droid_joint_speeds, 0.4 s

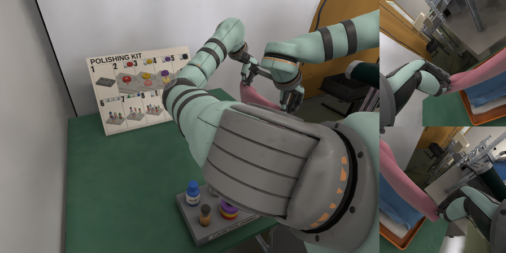R joints 121 11 -99 78 -125 119 -76, 464 62 195, 0 0 -100, 54 -84 0, 0, tips 13 35 103, 14 46 105, 4 44 104. L joints 70 40 -30 70 100 -92 8, 638 158 208, 0 0 -100, -64 77 0, 0, tips 13 -31 104, 20 -41 105, 4 -42 104. Torso joints 243. Base. Camera -112 296 532, 81 8 -58, 9 -100 0

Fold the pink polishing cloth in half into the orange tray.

[0.02, 0.03, 0.00, 0.01, 0.01, 0.00, -0.03, 1.00, 0.000, 0.000, 0.000, 0.000, 0.000, 0.000, 0.000, 0.000, 0.000, 0.04, -0.02, -0.01, -0.03, 0.01, -0.02, 0.01, 1.00, 0.000, 0.000, 0.000, 0.000, 0.000, 0.000, 0.000, 0.000, 0.000, 0.000, 0.000, 0.000, 0.000]
